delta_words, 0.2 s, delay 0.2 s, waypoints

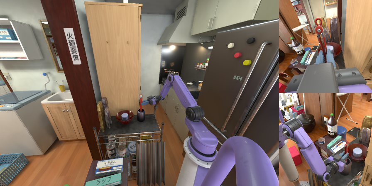R 25 459 783, -94 18 -29, -29 0 96, 12. Camera 647, 0 41 91, 100 0 0

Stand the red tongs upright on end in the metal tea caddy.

R right 0 open 40
